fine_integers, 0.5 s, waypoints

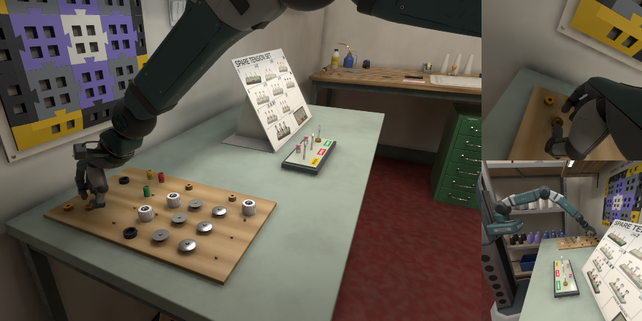R 804 -2 22, 10 25 -96, 92 -38 -1, 15, tips 17 26 107, 18 68 108, 6 43 74. Base. Camera 316 395 375, 32 -85 -42, -93 -36 0
80362,-190,2162,-24624,-16482,-3338,1467,1716,2593,10661,1752,6788,10771,638,4331,7396,0,0,0

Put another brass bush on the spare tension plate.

80693,-203,249,-24629,-16488,-3358,1477,1704,2647,10578,1754,6796,10769,639,4337,7332,25,0,-6
